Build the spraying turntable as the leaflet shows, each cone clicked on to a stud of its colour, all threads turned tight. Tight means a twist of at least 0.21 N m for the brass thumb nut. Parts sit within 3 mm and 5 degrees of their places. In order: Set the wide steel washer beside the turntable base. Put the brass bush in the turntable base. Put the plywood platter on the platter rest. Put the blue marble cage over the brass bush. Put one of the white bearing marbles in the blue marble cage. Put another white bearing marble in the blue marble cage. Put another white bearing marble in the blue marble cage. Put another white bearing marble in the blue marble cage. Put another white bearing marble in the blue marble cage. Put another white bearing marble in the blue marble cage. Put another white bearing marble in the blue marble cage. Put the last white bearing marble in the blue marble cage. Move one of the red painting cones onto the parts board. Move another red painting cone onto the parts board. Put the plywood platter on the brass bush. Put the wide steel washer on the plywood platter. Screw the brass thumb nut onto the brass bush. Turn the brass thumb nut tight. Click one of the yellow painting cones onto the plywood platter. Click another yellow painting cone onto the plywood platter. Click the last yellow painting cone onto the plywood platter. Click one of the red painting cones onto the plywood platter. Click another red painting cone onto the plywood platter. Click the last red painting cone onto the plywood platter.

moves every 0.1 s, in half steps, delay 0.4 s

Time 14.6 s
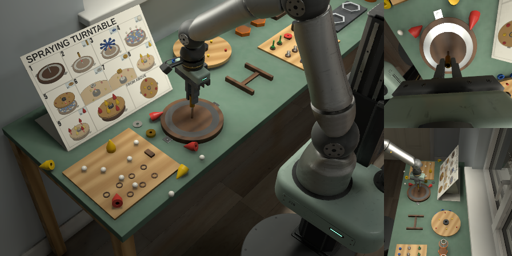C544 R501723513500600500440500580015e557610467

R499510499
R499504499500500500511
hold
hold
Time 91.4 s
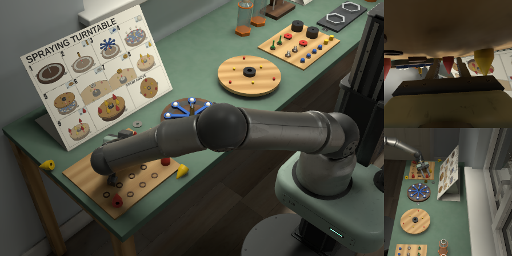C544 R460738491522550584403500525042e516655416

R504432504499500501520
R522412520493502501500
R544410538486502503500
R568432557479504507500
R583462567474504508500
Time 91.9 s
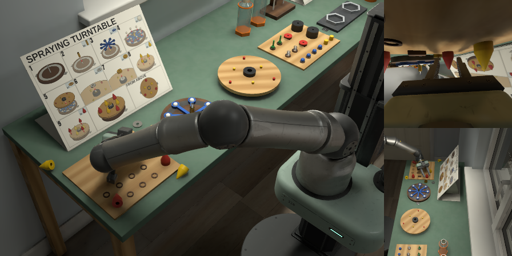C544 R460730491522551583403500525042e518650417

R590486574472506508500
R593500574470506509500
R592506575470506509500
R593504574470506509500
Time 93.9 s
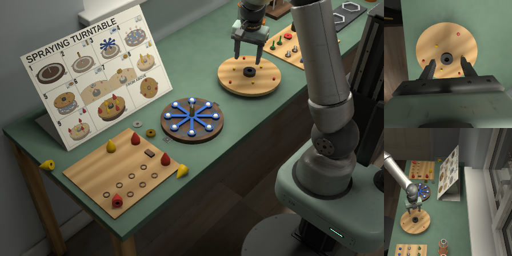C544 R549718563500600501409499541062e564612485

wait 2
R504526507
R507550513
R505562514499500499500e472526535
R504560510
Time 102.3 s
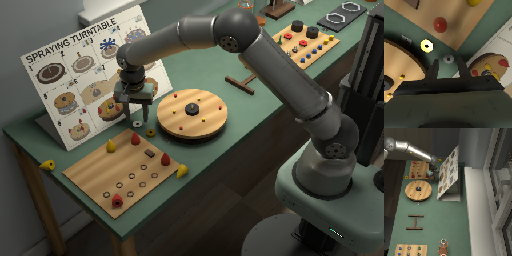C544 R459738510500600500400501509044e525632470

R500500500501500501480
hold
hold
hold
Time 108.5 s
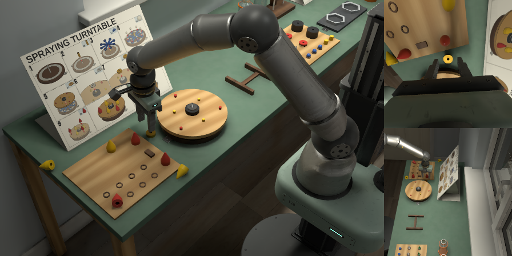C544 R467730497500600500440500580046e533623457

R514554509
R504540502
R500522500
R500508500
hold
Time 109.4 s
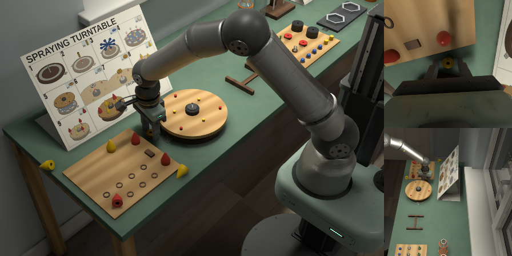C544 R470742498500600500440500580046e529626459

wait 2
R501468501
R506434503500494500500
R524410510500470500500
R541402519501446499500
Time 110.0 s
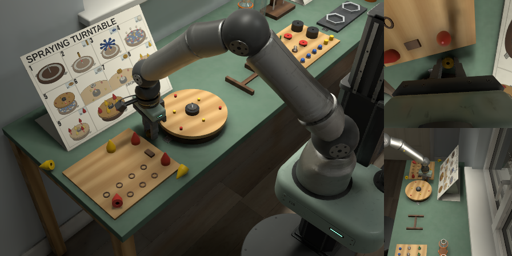C544 R470742498500600500440500580028e529626459

R552410525500434500500
R556432527499428499500
R559462527500424497500
R559486527500424500500
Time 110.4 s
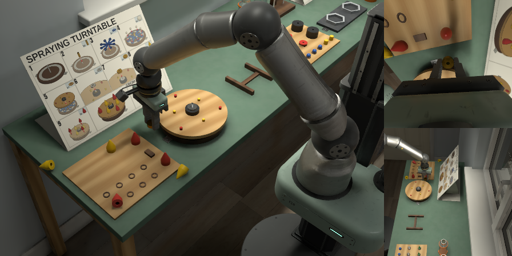C544 R472729499500600500432500574028e537621459

R557498528500426500500
R557500528500426500500
R553510527500430500500
R549520525500436500500
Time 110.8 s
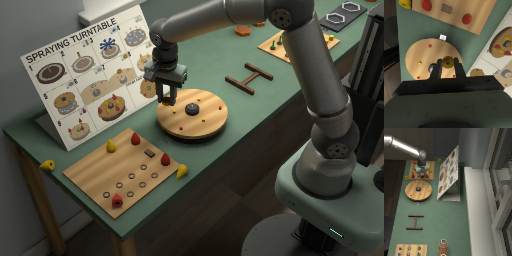C544 R485714505500600500404500528028e552612463

R532530516501458499500
R514532506501482499500
R503520500500494500500
R501506501
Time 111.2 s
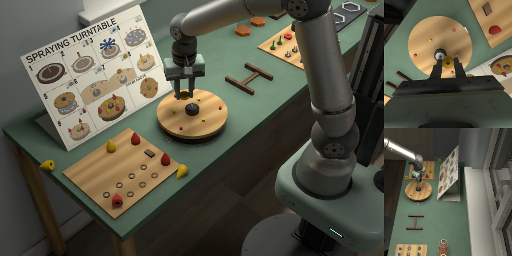C544 R499715512500600500406500467028e561609467

hold
hold
hold
R499510499
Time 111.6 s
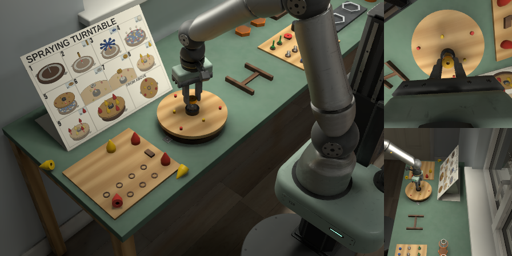C544 R502721513500600500411500454028e560609468

R499518499
R500514500
hold
hold
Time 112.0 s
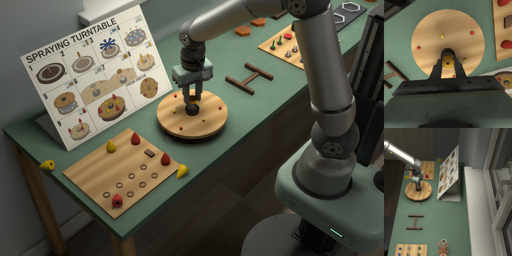C544 R502721513500600500411500454028e559610468

hold
R500504500
R500508500500508500500
R501506499500546500500
R500502497500588500500
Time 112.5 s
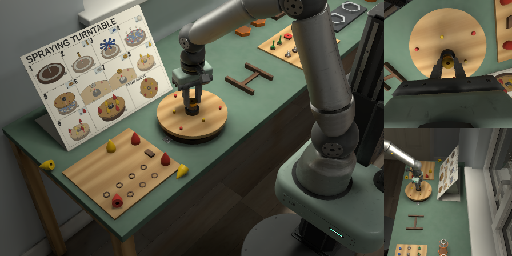C544 R502723514500600500411500454027e559610469

R500500497500606500500
R500500497500610500500e483504480
R500500497499610501500
R500500497499612501500
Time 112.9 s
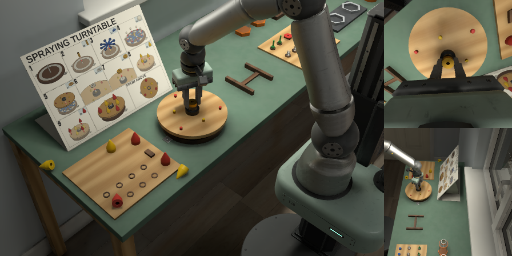C544 R502724514500600500403500477027e557610468

R500500497500612500500
R500500497499610499500
R500500497499610499500
R500500497500612500500
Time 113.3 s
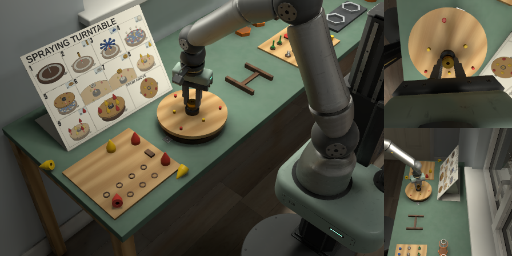C544 R502724514500600500412500548027e555611465

R500500497500610500500
R500500497500610500500e479510473
R500500497500610500500
R500500497500610500500
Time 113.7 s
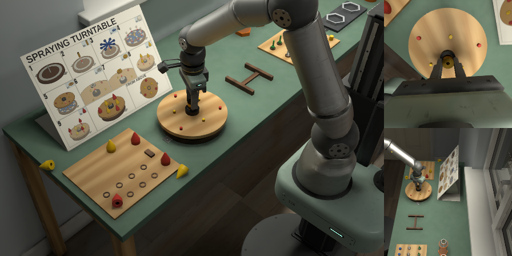C544 R502724514500600500488500599027e551612460

R500500497499610501500
R500500497499610501500e471518467
R500502497500610500500
R500502497500610500500
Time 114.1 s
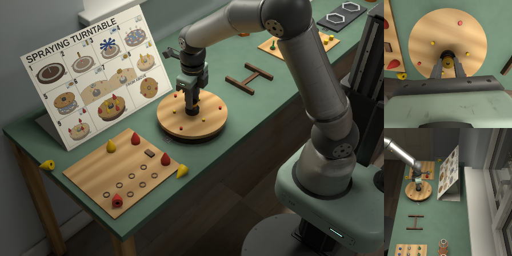C544 R502724514500600500558500581027e548614455

R500502497500610500500
R500502497499610499500
R500502497500610500500
R500502497500610500500
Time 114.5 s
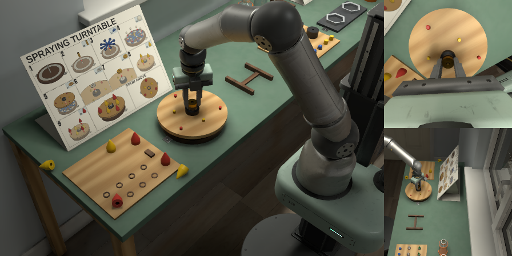C544 R502724514500600500599500510027e542617448

R500502497500610500500e457544461
R500502497500610500500
R500502497500610500500
R500502497499602501500
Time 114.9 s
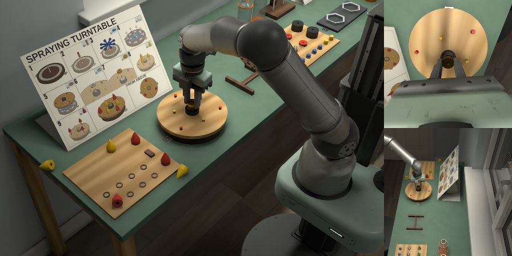C544 R502724514500600500574500432027e534623440

R500502497500564500500
R500502497500522500509
hold
R500500500
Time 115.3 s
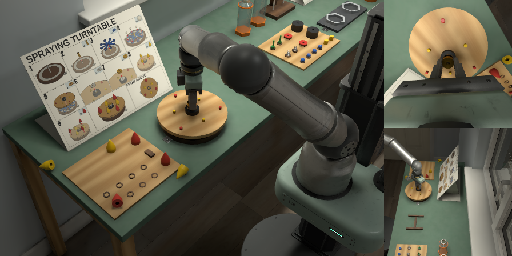C544 R502724514500600500498500400027e526633433

hold
hold
hold
R500500500499454499500e510486510
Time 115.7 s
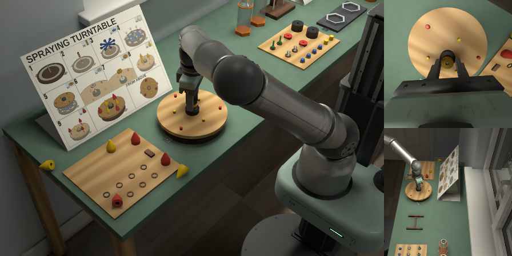C544 R501725513500600500470500405036e523636430

R500500500499406499500
R500500500500390500500
R500500500500390500500
R500500500500390500500
R501500501500390500500e536464535
R501500499500392500500
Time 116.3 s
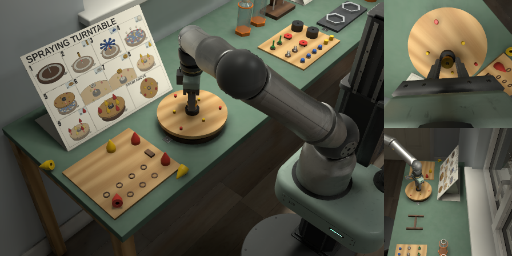C544 R501725513500600500505500400036e526632433

R500500500500390500500
R500498500500390500500
R500500500500390500500
R500500500500390500500
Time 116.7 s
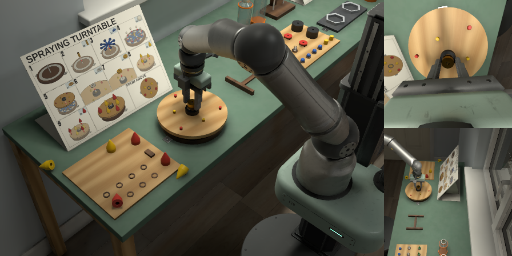C544 R502725514500600500578500438036e535623441

R500500500499390499500e522486529
R500500500499392499500
R500500500500392500500
R500498500500390500500
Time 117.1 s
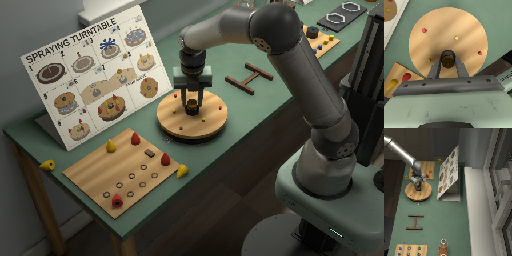C544 R502725513500600501598500517036e543617449

R500500500500390500500
R500500500500390500500
R500500500500390500500
R500500500500390500500
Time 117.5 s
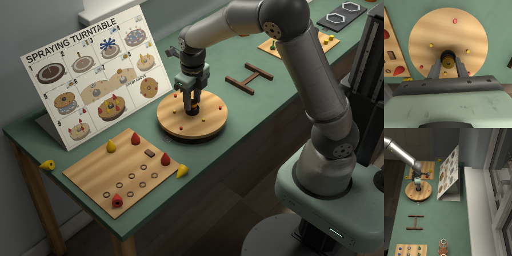C544 R502725513500600500543500590036e549613457

R500500500500390500500
R500500500500392500500
R500500500500390500500
R500500500500390500500
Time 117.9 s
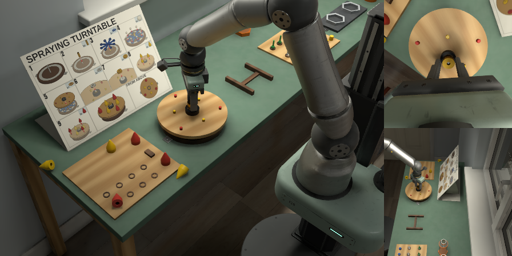C544 R502725513500600500471500596036e552612461

R500500500500390500500
R500500500500390500500
R500500500500398500500
R500500500500438500500
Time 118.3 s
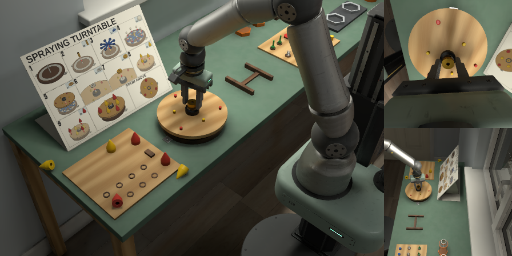C544 R502725513500600500405500532036e556611466

R500500500500478500488
hold
hold
hold
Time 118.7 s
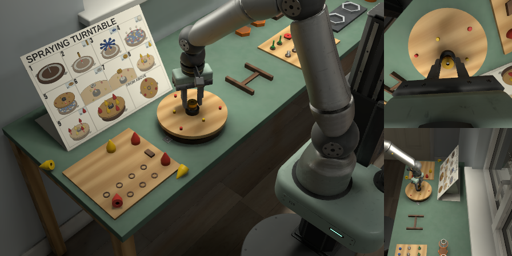C544 R502725513500600500407500462036e558610469

hold
hold
R499500499500548500500
R499500499500594500500e486502483
R499500499500610500500
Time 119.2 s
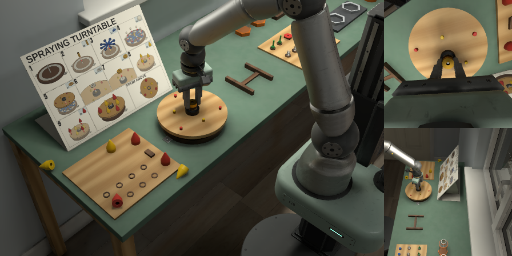C544 R502725514500600500412500453027e558610469

R499500499500612500500
R500500500500610500500
R500500500500610500500
R500500500500610500500
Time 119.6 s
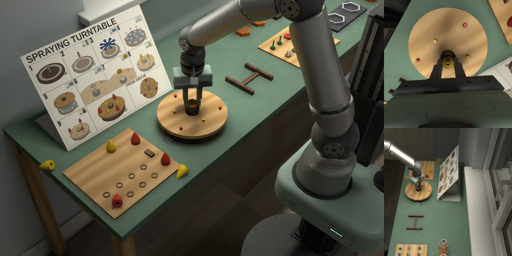C544 R502725513500600500400500508027e556611466

R501500499500610500500
R501500499500610500500
R501500499500612500500
R501500499500612500500e479508473
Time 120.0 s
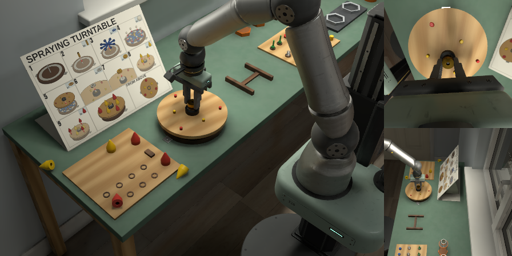C544 R502725514500600500440500580027e553611463

R500500497500610500500
R500500497500610500500
R500500497500610500500
R500500497500610500500
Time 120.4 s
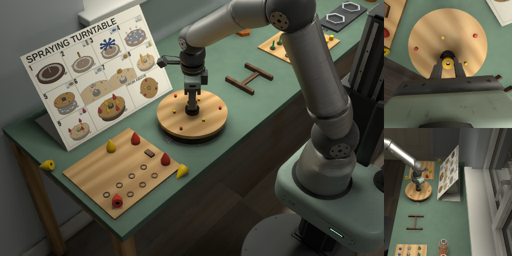C544 R501725514500600500510500600027e551612460

R500500497500610500500
R500500497500610500500e470520463
R500500497500610500500
R500500497500610500500
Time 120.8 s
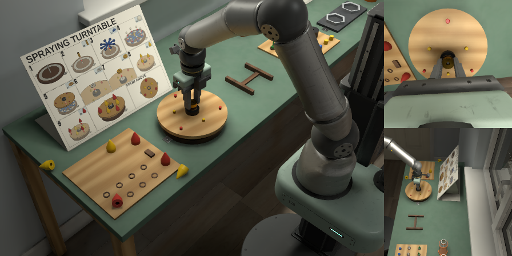C544 R502725514500600500587500550027e545615453

R500500497500610500500
R499500496500610500500
R499500496499610501500e460538461
R499500496499610501500
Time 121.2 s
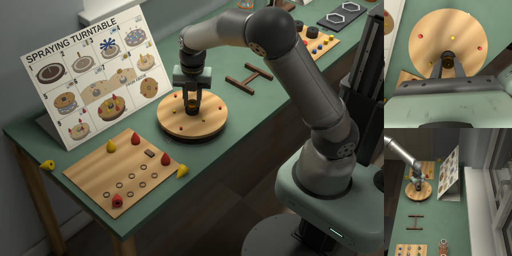C544 R502725514500600500598500479027e540619447

R500500497500610500500
R499500499500610500500
R499500499500602500500
R499500499500564500500
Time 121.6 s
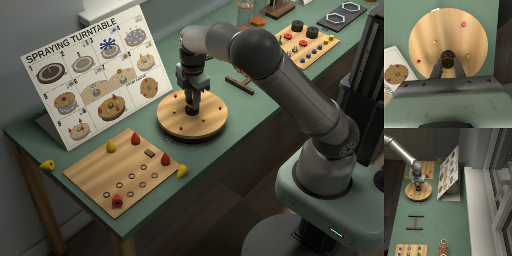C544 R502725514500600500539500408027e530628436

R499500499500522500510
hold
hold
hold
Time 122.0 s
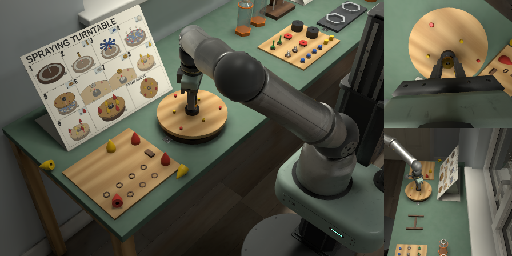C544 R502725514500600500474500403027e524635432

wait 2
R500500500500454500500e511484509
R500500500500406500500
R501500499500390500500
R500500500500390500500
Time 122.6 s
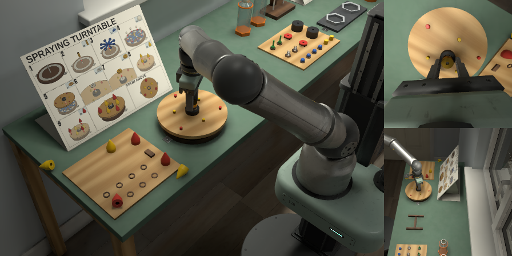C544 R501725513500600500470500405037e523636431

R500500500500390500500
R500500500500392500500
R500500500500390500500e535470533
R500500500500390500500
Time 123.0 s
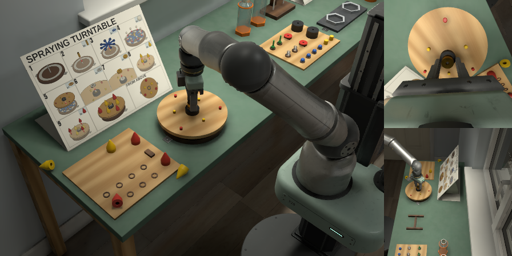C544 R502725513500600500536500407037e531627437

R500500500500390500500
R500498500500390500500
R500498500500392500500
R500500500500392500500
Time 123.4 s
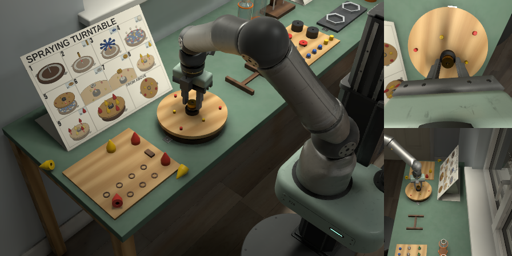C544 R502725513500600500590500456037e537621443

R500500500500390500500
R500500500500390500500
R500500500500390500500
R500500500500390500500
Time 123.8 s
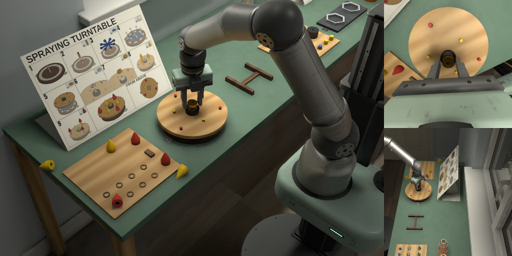C544 R502725513500600500588500547037e546615453

R500500500500390500500
R500500500501392499500e511496514
R500500500501390499500
R500500500500390500500
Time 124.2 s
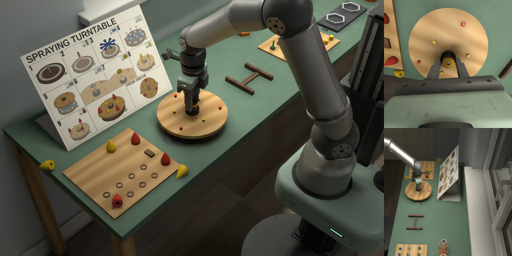C544 R502725513500600500534500594037e550613458

R501500501500390500500
R500500500500390500500
R500500500500390500500
R500500500500392500500
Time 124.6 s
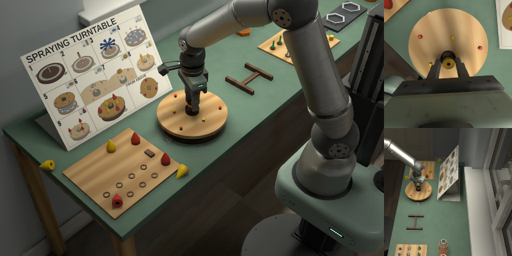C544 R502725513500600500442500582037e554611463

R500500500500390500500
R500500500500398500500
R500500500500438500500
R500500500500478500488
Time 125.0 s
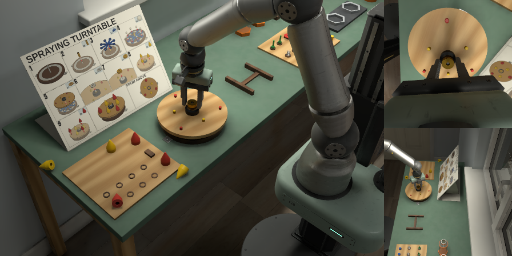C544 R502725513500600500401500512037e556611467

R500500500
hold
hold
hold
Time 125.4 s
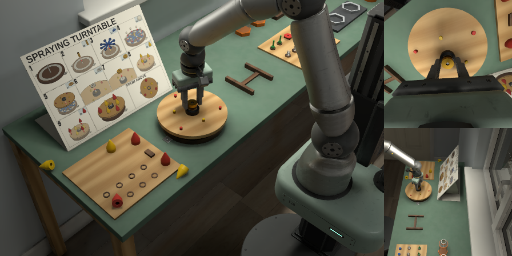C544 R502725513500600500411500454037e558610469

hold
R499500499500548500500
R499500499500594500500
R499500499500610500500
R499500499500610500500
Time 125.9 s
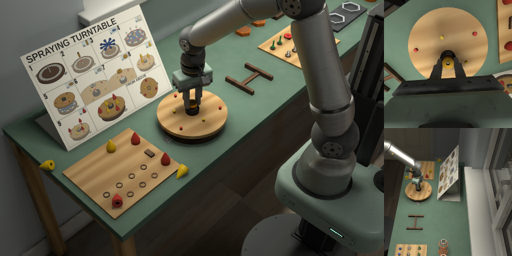C544 R502725514500600500412500453027e558610469

R499500499500610500500
R499500499499612501500e485504478
R499500499499612501500
R500500497500610500500
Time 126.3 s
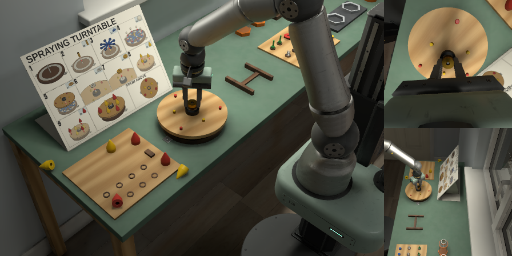C544 R502725514500600500402500518027e556611467

R500500497500610500500
R500500497500610500500
R500500497500612500500
R500500497500612500500
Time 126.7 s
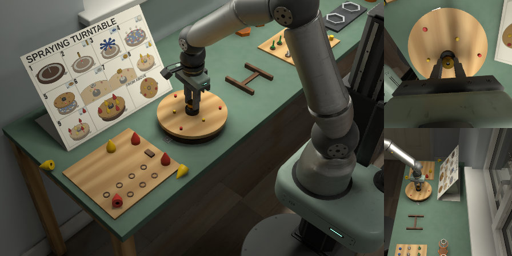C544 R502725514500600500449500586027e553612463

R500500497500610500500e477510473
R500500497499610501500
R500500497499610501500
R500500497500610500500
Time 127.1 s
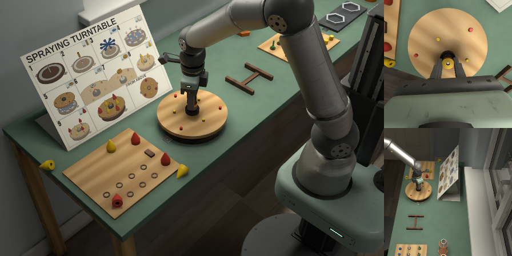C544 R502725514500600501540499592027e549613457

R500500497500610500500e468522461
R500500497500610500500
R500500497500610500500
R500500497499610501500
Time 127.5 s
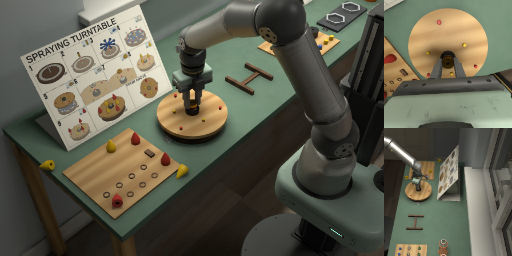C544 R502725514500600500591500541027e545615453

R500500497499610501500
R500500497500612500500
R500500497500612500500e457544461
R500502497500610500500
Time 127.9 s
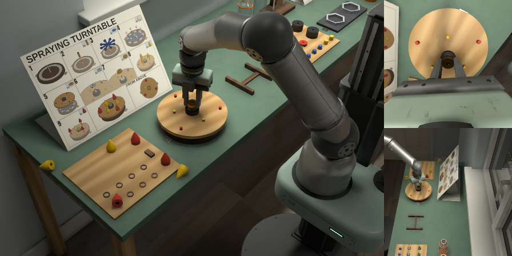C544 R502725514500600500586500450027e536621443

R500502497500610500500
R500502497500604500500
R500502497500564500500
R500500497500522500509
